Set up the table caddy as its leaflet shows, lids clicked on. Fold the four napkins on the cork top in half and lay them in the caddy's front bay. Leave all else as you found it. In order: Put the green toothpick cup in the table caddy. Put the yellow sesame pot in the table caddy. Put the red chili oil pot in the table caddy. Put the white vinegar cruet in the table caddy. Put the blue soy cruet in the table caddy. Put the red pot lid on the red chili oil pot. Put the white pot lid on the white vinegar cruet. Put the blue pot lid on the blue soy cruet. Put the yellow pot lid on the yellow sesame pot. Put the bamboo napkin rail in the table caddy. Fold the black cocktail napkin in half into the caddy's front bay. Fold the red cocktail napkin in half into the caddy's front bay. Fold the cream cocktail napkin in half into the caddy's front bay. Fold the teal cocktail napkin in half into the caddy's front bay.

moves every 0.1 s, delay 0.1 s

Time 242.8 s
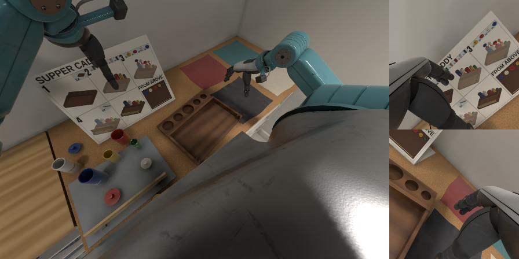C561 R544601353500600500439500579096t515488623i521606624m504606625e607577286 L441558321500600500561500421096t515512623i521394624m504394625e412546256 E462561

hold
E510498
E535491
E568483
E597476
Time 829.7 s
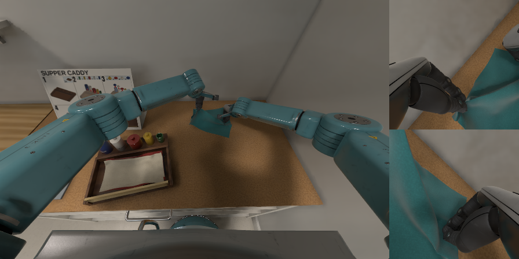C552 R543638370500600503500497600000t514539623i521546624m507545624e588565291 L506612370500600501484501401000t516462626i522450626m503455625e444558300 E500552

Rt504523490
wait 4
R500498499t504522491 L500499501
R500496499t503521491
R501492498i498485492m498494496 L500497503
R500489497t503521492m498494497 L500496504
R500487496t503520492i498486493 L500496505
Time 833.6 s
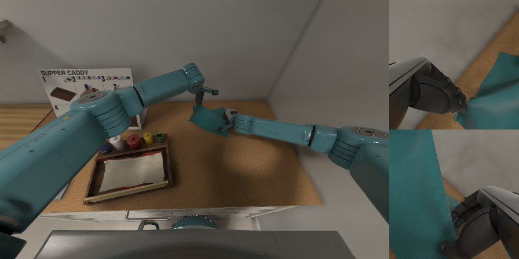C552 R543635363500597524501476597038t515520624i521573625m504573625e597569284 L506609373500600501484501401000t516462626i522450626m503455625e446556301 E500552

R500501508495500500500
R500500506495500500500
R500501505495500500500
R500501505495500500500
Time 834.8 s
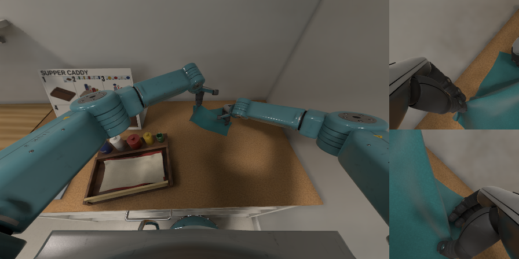C552 R543636368499600504501496600038t515520624i521573625m504573625e590564291 L506609373500600501484501401000t516462626i522450626m503455625e446556301 E500552

hold
hold
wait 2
Rt500495500i500505500m501506500
R500499500499500499500t500489500i500511500m501511500
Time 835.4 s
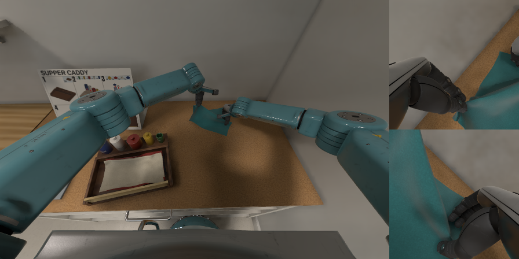C552 R543636369499600503501497600038t515520624i521573625m504573625e589564291 L506609373500600501484501401000t516462626i522450626m503455625e446556301 E500552

Rt500485500i500515500m500516500
R499498501498500500500t501485500i500514500m500514500
R499498502498500500500
R499498502497500500500
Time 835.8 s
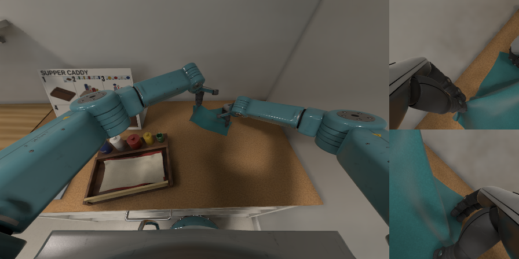C552 R543636369500600502500498600067t515506625i521588625m504588625e588563292 L506609373500600501484501401000t516462626i522450626m503455625e446556301 E500552

R499499502497500500500
R498499503497500500500
R499500503
R499500503498500500500
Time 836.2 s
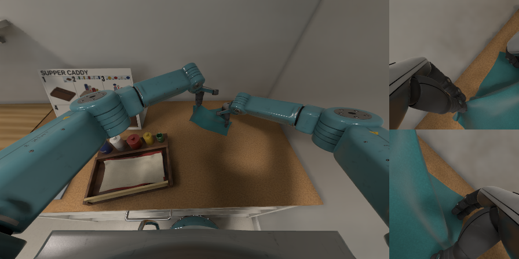C552 R542635370500600497501503600076t515501624i521592625m504592625e586562293 L506609373500600501484501401000t516462626i522450626m503455625e446556301 E500552

R499500503497500500500
R498500504497500500500
hold
hold
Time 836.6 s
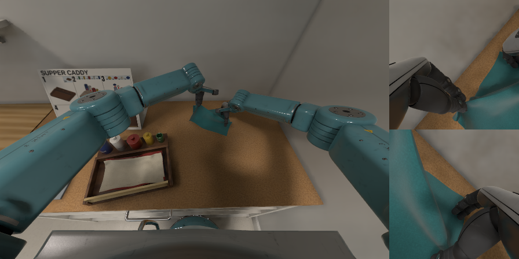C552 R542635371500600493501507600076t515501624i521592625m504592625e583562294 L506609373500600501484501401000t516462626i522450626m503455625e446556301 E500552

hold
R500501500
R500503500
R500505500
R500504500
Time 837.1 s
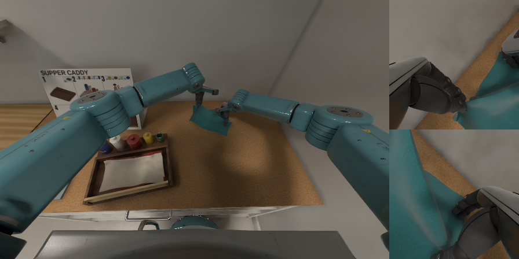C552 R542636371500600493501507600076t515501624i521592625m504592625e583562294 L506609373500600501484501401000t516462626i522450626m503455625e446556301 E500552

R500503498m500501500
R501503496
R501502494
R501502492
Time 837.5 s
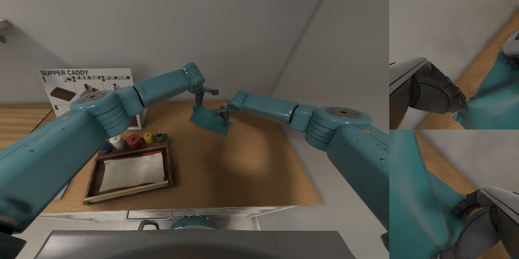C552 R542637370500600494500506600077t515501624i521592625m504594625e584563294 L506609373500600501484501401000t516462626i522450626m503455625e446556301 E500552

R502502490
R502502488m500497500
R502502487
R502502487m500496501
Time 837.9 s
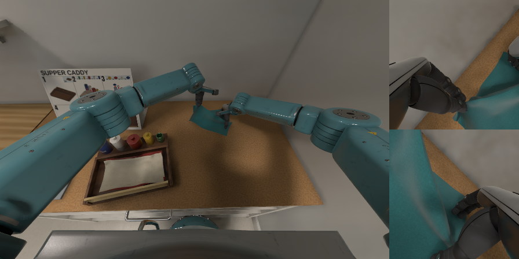C552 R542636367500600494500506600078t515501624i521592625m504595625e588563292 L506609373500600501484501401000t516462626i522450626m503455625e446556301 E500552

R501502489
R501502491m500496501
R501503493m500495500
R501503495
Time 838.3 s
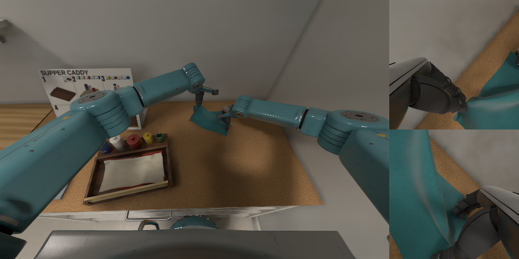C552 R542636363500600494500506600078t515501624i521592625m504595626e590563291 L506609373500600501484501401000t516462626i522450626m503455625e446556301 E500552

Rm500494500
hold
hold
R501500499m500494500
R500498499500500500500
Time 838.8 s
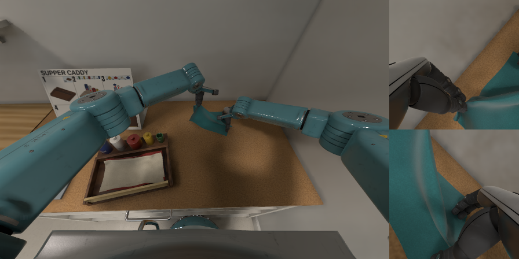C552 R543636362500600494500506600077t515501624i521592625m504593625e591563291 L506609373500600501484501401000t516462626i522450626m503455625e446556301 E500552

hold
Rm500502500
Rm500504500
hold
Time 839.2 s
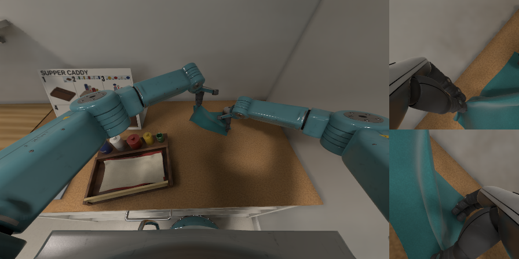C552 R543636362500600494500506600074t515501624i521592625m504588625e591563290 L506609373500600501484501401000t516462626i522450626m503455625e446556301 E500552

hold
Rm500501500
hold
Rt500502500i500497500m500498500
R500500501501500500500t500508500i500491500m500492500
Rt500512500i500487500m500488500
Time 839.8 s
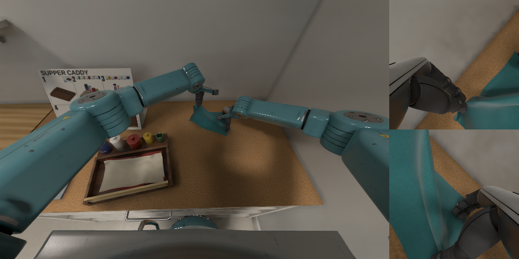C552 R543636362500600494500506600074t516502624i521590625m504591625e591563290 L506609373500600501484501401000t516462626i522450626m503455625e446556301 E500552

R500501501502500500500t500511500i500487500m500488500
R500501501t500511500i500488500m500488500
R500500502502500500500t500510500i500488500m500488500
Rt499510500i500493500m500489500
